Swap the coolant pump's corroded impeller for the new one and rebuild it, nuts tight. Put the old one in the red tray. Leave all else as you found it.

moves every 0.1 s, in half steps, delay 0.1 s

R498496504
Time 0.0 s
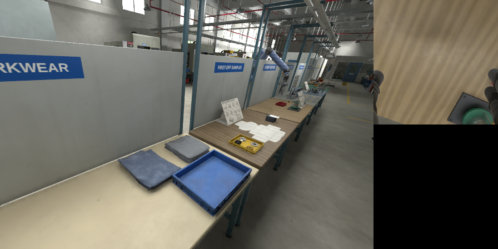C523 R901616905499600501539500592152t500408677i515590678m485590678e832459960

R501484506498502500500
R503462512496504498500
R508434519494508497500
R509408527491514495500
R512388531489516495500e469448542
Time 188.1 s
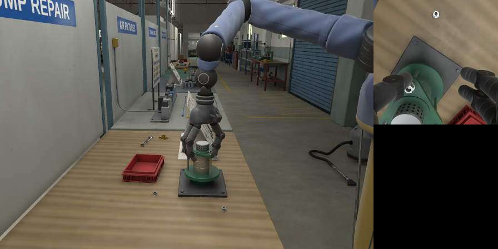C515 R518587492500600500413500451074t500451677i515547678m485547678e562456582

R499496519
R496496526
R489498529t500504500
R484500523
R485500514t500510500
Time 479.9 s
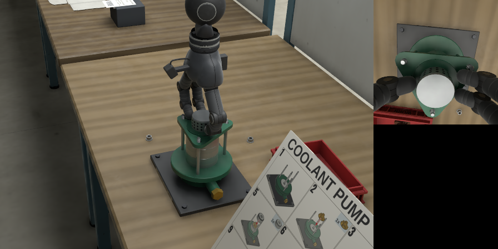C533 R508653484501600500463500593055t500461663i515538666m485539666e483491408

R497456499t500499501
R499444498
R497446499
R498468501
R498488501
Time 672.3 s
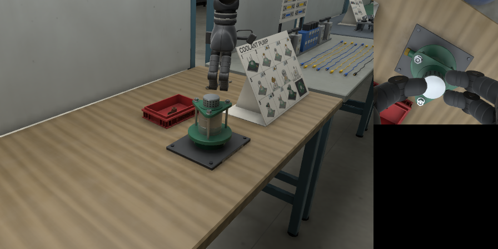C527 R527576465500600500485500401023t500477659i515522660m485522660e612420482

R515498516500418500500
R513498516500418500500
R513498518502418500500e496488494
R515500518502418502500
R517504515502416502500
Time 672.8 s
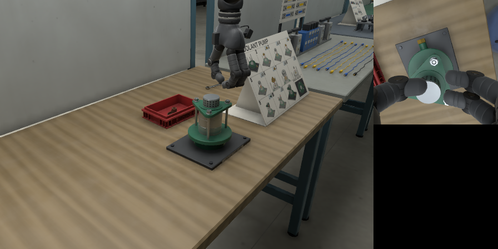C527 R531576469500600500556500417023t500477659i515522660m485522660e611414479

R515512516502416500500
R512526514500424500500
R508546510500452500500
R504558504500480500500
R500554498
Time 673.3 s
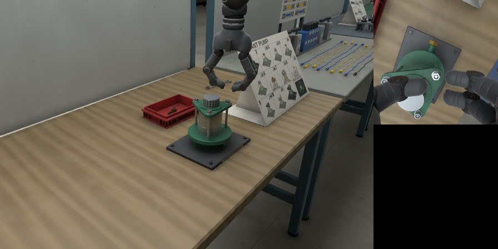C527 R534582473500600500595500470023t500477659i515522660m485522660e608413477

R502540498
R502518496
R502502496502500502500
hold
hold
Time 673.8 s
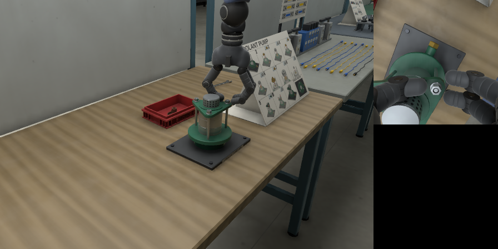C527 R534591473500600500596500472023t500477659i515522660m485522660e603418480

Rt500505500i500495500m500495500
hold
Ri500495500m500495500
R502498498t500503500i500495500m500495500
Rt500503500i500495500m500495500
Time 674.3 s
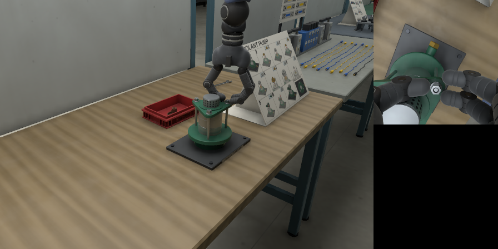C527 R534591473500600500596500472014t500481659i515517660m485517660e603418480

Rt500504500i500495500m500495500
Rt500504500i500495500m500495500
Rt500499499i500495500m500500499
Rt500501499i500500499m500499499
Rt500506496i500497498m500495497
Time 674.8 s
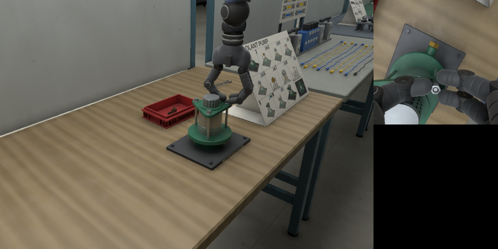C527 R534591473500600500596500472006t500483659i515509660m485514660e603418480

Rt500512494i500494496m500491496
Rt500514491i500491495m500488494
Rt500514491
Rt500515491i500495498m500485493
R504498498500508500500
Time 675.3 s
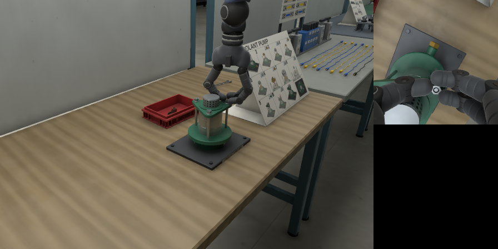C527 R534591473500600500596500472001t500485659i515502655m485514661e603418480

R506498498500536500500i500499500
R508498496500566500500e513524518
R508498496500580500500
R508500496498582500500t500514492i500498500m500484492
R506500494498582500500
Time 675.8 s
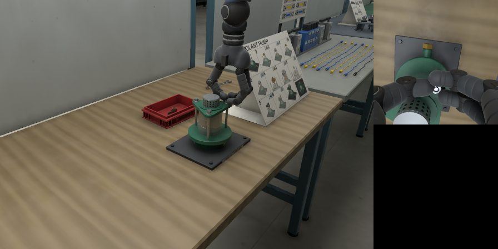C527 R534591473500600500573500432000t500487659i515500655m485514661e607421483

R506500492500582498500m500483491
R504500492500584498500i500498499
R504500492500584500500e511530518
R504500490500584500500
R502500492498576500500
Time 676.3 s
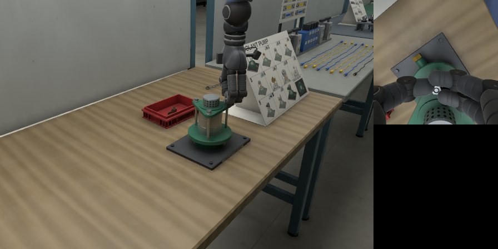C527 R535591472500600500515500401000t500487660i515500656m485514662e611424485

R500500494498546500500
R498500496
R498500496500504500500
hold
hold
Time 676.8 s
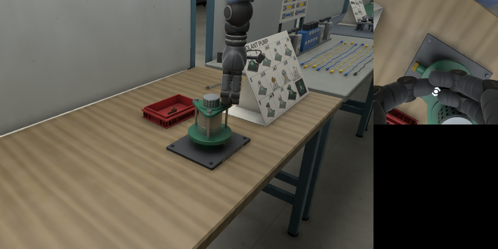C527 R536591471500600500480500402000t500487660i515500656m485514661e613427487

R500498498500500500500
hold
hold
hold
R500498498500500500500
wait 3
Rt500513492i500497499m500484492
Rt500506497i500499500m500493497
R498498498498502500500t500499500i500501500m500500501
R496500496t500498500i500502500m500502500
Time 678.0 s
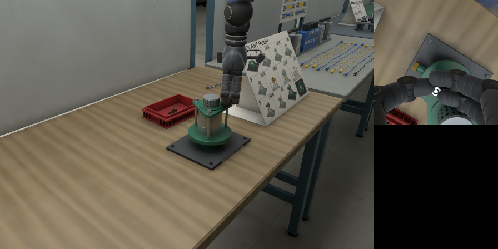C527 R536591471500600501481501402000t500487660i515500656m485514662e612427487

Rt500497500i500503500m500503500
Rt500496500i500504500m500505500
R498498498t500489501i500515502m500511500
Rt500480500i500520503m500521500
Rt500482501i500518503m500523500
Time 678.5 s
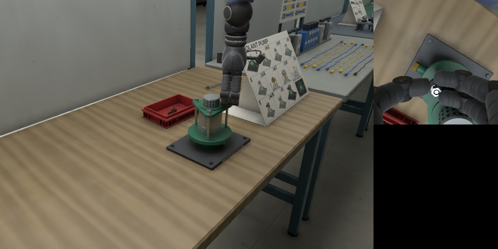C527 R536591472500600500480500402012t500479659i515510657m485516659e612427487

Rt500492500i500516502m500524500
Rm500513499
Ri500506501m500505500
Rt500501499m500493500
R500492498t500501499m500490501
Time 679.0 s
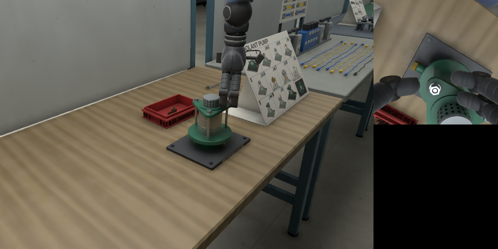C527 R535591471500600500480500402046t500467659i515529660m485541659e612427487

R500484498i500501500m500490501
R502476498
R502472498m500498500
R500470498
R500468498
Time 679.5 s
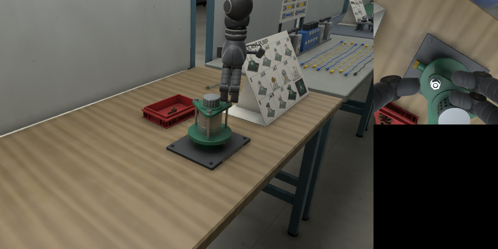C527 R535586471500600500480500402040t500468658i515531660m485530660e615424485

R500462496
R500458494
R504460488500496500500
R505462480500494500500
R507464466500488500500
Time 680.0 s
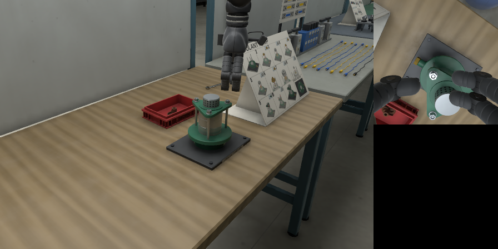C527 R536576469499600500482500402040t500468658i515531660m485530660e620418482

R506466448500482500500
R512468428500476498500
R513464416500472498500e498486490
R513464420500472500500e500490492
R512470432500476500500
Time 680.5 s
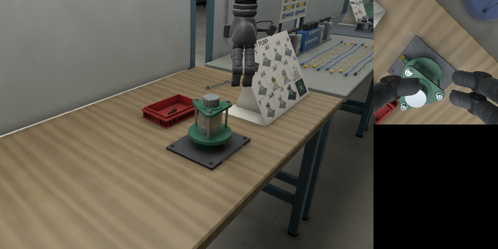C527 R538568454500600501501501400040t500468658i515531660m485530660e621413479

R508476446498482500500
R507482458498486500500
R503488476498490500500
R504494490
R502498496
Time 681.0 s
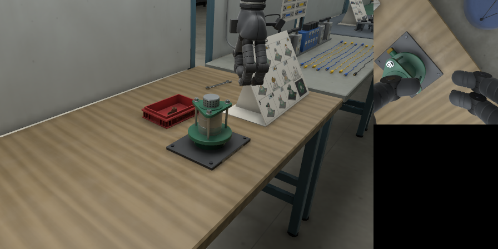C527 R540564443499600500515500401040t500468658i515531660m485530660e621410477

hold
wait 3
R500496496
hold
hold
hold
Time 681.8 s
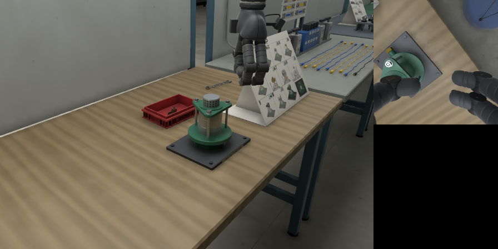C527 R540564443500600500515500401040t500468658i515531660m485530660e621410477

hold
hold
hold
hold
hold
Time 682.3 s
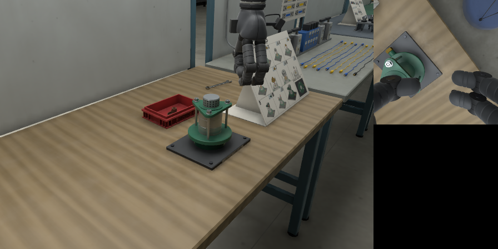C527 R540564443500600500515500401040t500468658i515531660m485530660e621410477

hold
hold
hold
hold
hold
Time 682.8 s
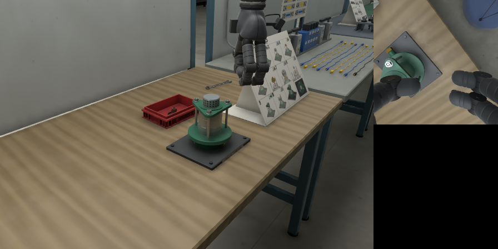C527 R540564443500600500515500401040t500468658i515531660m485530660e621410477

done
